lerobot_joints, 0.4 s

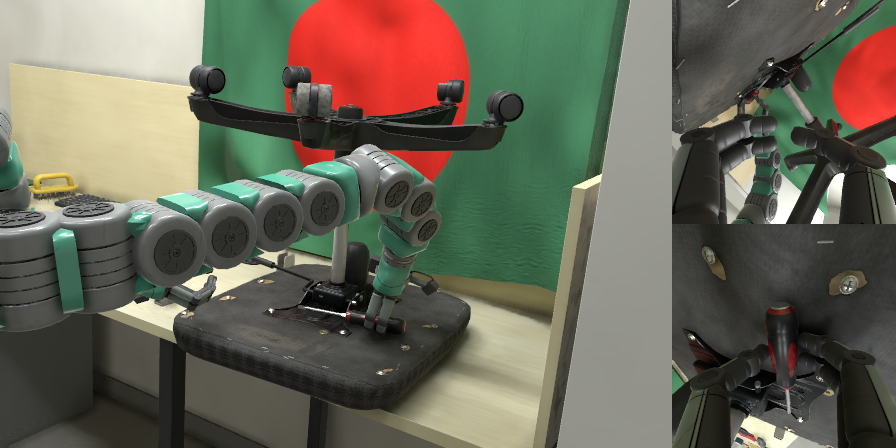R joints 45 28 -8 -1 22 30 150, 816 -549 90, 29 24 -93, -95 -3 -31, 30, tips 0 -24 145, 12 23 146, -12 23 146. L joints -30 16 -12 30 5 -24 -113, 683 -266 157, 75 -65 -13, 57 53 63, 12, tips 0 15 129, 12 -14 130, -12 -14 130. Camera -406 -931 591, 90 36 -25, 39 -92 7
{"right_j1.pos": 44.6, "right_j2.pos": 28.0, "right_j3.pos": -8.4, "right_j4.pos": -1.0, "right_j5.pos": 22.2, "right_j6.pos": 30.1, "right_j7.pos": 150.1, "right_grip.pos": 24, "right_thumb_x.pos": 0.0, "right_thumb_y.pos": -23.8, "right_thumb_z.pos": 145.1, "right_index_x.pos": 11.5, "right_index_y.pos": 22.7, "right_index_z.pos": 146.4, "right_middle_x.pos": -11.5, "right_middle_y.pos": 23.1, "right_middle_z.pos": 146.1, "left_j1.pos": -29.7, "left_j2.pos": 15.8, "left_j3.pos": -12.3, "left_j4.pos": 30.3, "left_j5.pos": 5.2, "left_j6.pos": -24.1, "left_j7.pos": -113.5, "left_grip.pos": 10, "left_thumb_x.pos": 0.0, "left_thumb_y.pos": 15.3, "left_thumb_z.pos": 129.2, "left_index_x.pos": 11.5, "left_index_y.pos": -14.3, "left_index_z.pos": 130.2, "left_middle_x.pos": -11.5, "left_middle_y.pos": -13.9, "left_middle_z.pos": 130.3}

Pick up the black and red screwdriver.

{"right_j1.pos": 44.6, "right_j2.pos": 28.0, "right_j3.pos": -8.4, "right_j4.pos": -0.9, "right_j5.pos": 22.1, "right_j6.pos": 30.1, "right_j7.pos": 150.1, "right_grip.pos": 8, "right_thumb_x.pos": 0.0, "right_thumb_y.pos": 6.8, "right_thumb_z.pos": 131.0, "right_index_x.pos": 11.5, "right_index_y.pos": -1.4, "right_index_z.pos": 136.8, "right_middle_x.pos": -11.5, "right_middle_y.pos": -0.7, "right_middle_z.pos": 137.3, "left_j1.pos": -29.7, "left_j2.pos": 15.8, "left_j3.pos": -12.3, "left_j4.pos": 30.3, "left_j5.pos": 5.2, "left_j6.pos": -24.1, "left_j7.pos": -113.5, "left_grip.pos": 10, "left_thumb_x.pos": 0.0, "left_thumb_y.pos": 15.4, "left_thumb_z.pos": 129.2, "left_index_x.pos": 11.5, "left_index_y.pos": -14.4, "left_index_z.pos": 130.2, "left_middle_x.pos": -11.5, "left_middle_y.pos": -13.9, "left_middle_z.pos": 130.2}
